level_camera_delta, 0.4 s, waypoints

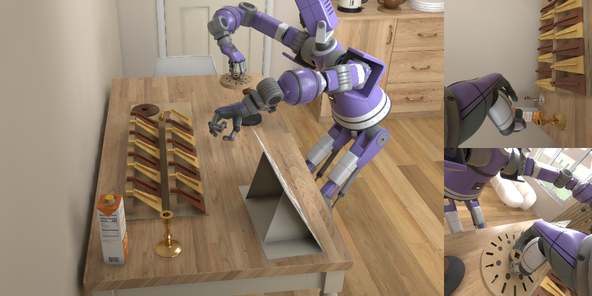R 67 861 2106, -1 100 1, 68 1 -74, 24, tips 16 27 124, 23 66 125, 7 66 125, -10 42 56. L -6 814 1457, -39 78 -50, 85 9 -53, 9, tips 17 -29 107, 18 -64 107, 6 -43 75, -10 -40 66. Base. Camera 1147, 0 50 86, 100 -1 0

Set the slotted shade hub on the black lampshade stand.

R531512573498557500485t501513497i499494499m500493498r500499500 L500500501500500500501t500500500i500500500m500500500r500500500 B500500500
